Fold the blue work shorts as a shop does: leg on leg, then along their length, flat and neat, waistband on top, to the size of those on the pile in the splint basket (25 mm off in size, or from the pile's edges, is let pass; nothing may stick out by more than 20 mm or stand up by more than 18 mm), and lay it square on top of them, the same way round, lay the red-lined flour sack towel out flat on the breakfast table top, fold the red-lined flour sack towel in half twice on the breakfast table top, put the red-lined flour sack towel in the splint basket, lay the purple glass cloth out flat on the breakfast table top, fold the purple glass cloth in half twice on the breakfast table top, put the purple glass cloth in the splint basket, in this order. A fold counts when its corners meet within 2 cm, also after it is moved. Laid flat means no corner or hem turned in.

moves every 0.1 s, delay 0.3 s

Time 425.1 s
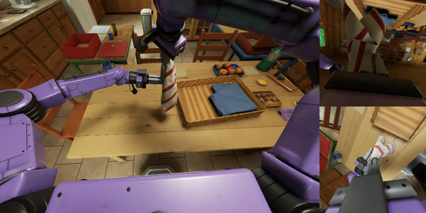C555 R503559347497591542569532436003e582522294 L501593360598518507493500600012e395562294

L500499499
hold
hold
hold
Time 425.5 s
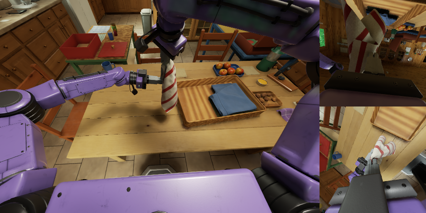C555 R503559347497591542569532436003e582522294 L502593359598518507493500600002e395562293

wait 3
L499500500
R501501500500498499500 L494498500500500501500
R502503500500496498500 L488494500499500503500
R503505500500494497500 L480489500499500505500
R503506500500493496500 L476485499500500507500
R503506500501492496500 L474483498500500508500
